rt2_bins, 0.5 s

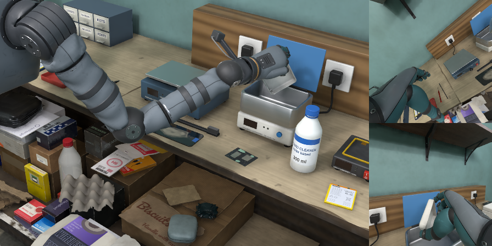R 600 -412 207, 77 27 -58, 60 -62 51, 50, tips 14 2 124, 14 90 125, 6 45 63, -10 43 56, -22 42 51. L 381 36 367, 0 0 -100, -100 0 0, 96, tips 15 12 123, 21 -106 124, 4 -106 125, -13 -107 122, -28 -104 102. Camera -532 -940 746, 70 50 -51, 59 -81 3

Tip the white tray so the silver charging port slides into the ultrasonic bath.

0 127 115 116 176 95 88 161 128 128 128 128 128 128 128 128 128 128 128 128 128 128 128 128 128 128 128 128 128 0 128 128 128 128 128 128 128 128 128 128 128 128 128 128 128
